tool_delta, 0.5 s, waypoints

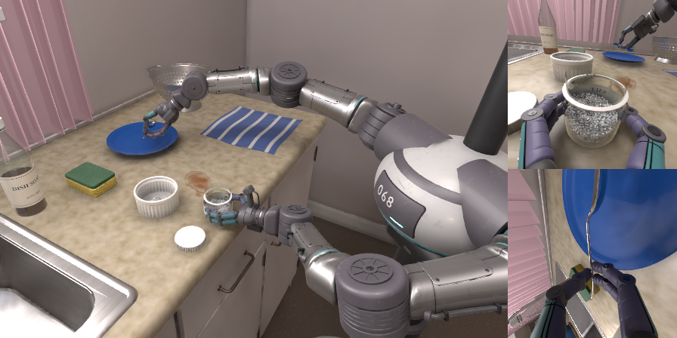R -253 414 763, -72 68 -14, 68 73 6, 0, tips 0 -5 96, 8 4 96, -8 4 96. L -57 460 542, -86 15 48, 49 0 87, 51, tips 0 33 95, 8 -30 96, -8 -30 96. Camera 485, 2 56 83, 100 -4 0

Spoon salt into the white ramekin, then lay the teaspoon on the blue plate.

R528524526504511500500t500510495i500491495m500494497 L500500500500500500485t500461485i500533491m500533491
